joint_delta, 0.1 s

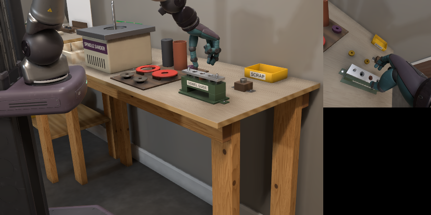R joints 46 33 60 109 -29 21 -6, 540 76 114, 0 0 -100, 85 52 0, 44, tips 15 17 125, 24 76 125, 6 76 125, -10 41 66, -21 40 59. Torso joints 559. Base. Camera 411 -1158 421, -1 94 -34, 100 -1 -6

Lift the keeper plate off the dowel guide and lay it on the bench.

R519557509508482486431497t500504500i500498500m500498500r500500499l500500500 B500500500
